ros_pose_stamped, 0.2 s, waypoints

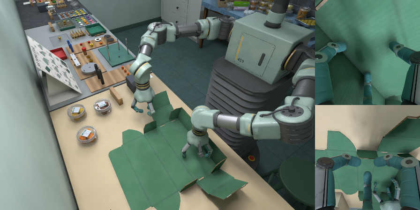R 589 -164 118, 1 9 -100, -85 53 4, 30, tips 0 -23 133, 20 11 133, -20 12 133. L 494 93 17, -1 0 -100, 99 -12 -1, 98, tips 0 58 147, 48 -29 147, -49 -27 146. Base. Camera 898 381 805, -39 -58 -72, -81 58 -2
right_pose: {position: {x: 0.5890, y: -0.1644, z: 0.1182}, orientation: {x: -0.482, y: 0.875, z: 0.038, w: 0.028}}
right_gripper: {position: 0.0297}
right_thumb: {thumb_x: 0.0000, thumb_y: -0.0232, thumb_z: 0.1327}
right_index: {index_x: 0.0195, index_y: 0.0114, index_z: 0.1328}
right_middle: {middle_x: -0.0197, middle_y: 0.0115, middle_z: 0.1327}
left_pose: {position: {x: 0.4940, y: 0.0926, z: 0.0168}, orientation: {x: -0.748, y: -0.663, z: 0.002, w: 0.005}}
left_gripper: {position: 0.0975}
left_thumb: {thumb_x: 0.0000, thumb_y: 0.0579, thumb_z: 0.1465}
left_index: {index_x: 0.0484, index_y: -0.0289, index_z: 0.1465}
left_middle: {middle_x: -0.0489, middle_y: -0.0273, middle_z: 0.1461}
base: {forward: 0.0000, left: 0.0000, turn_left: 0.000}

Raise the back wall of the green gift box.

right_pose: {position: {x: 0.6011, y: -0.1443, z: 0.0721}, orientation: {x: -0.453, y: 0.890, z: 0.040, w: 0.025}}
right_gripper: {position: 0.0302}
right_thumb: {thumb_x: 0.0000, thumb_y: -0.0232, thumb_z: 0.1328}
right_index: {index_x: 0.0197, index_y: 0.0116, index_z: 0.1329}
right_middle: {middle_x: -0.0199, middle_y: 0.0119, middle_z: 0.1329}
left_pose: {position: {x: 0.4917, y: 0.0964, z: -0.0025}, orientation: {x: -0.747, y: -0.665, z: 0.007, w: 0.006}}
left_gripper: {position: 0.0821}
left_thumb: {thumb_x: 0.0000, thumb_y: 0.0525, thumb_z: 0.1473}
left_index: {index_x: 0.0422, index_y: -0.0249, index_z: 0.1480}
left_middle: {middle_x: -0.0401, middle_y: -0.0219, middle_z: 0.1468}
